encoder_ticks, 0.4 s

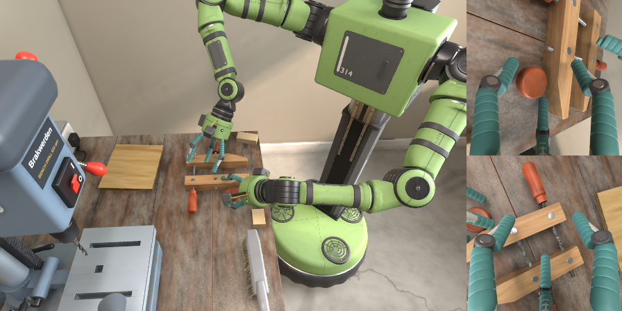R joints -64 128 32 123 -151 42 47, 519 -243 86, 63 8 -77, 67 -55 50, 78. L joints 52 11 -67 71 86 -51 -139, 508 -141 31, 3 -77 -64, 2 -64 77, 73. Torso joints 767. Camera 893 219 760, -50 -45 -74, -67 74 0
1324,3505,2411,3448,327,2522,2580,78,2642,2168,1285,2852,3021,1470,472,73,767

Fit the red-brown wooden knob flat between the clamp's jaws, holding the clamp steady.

1324,3505,2410,3447,328,2521,2579,78,2638,2157,1284,2834,3021,1474,462,45,767
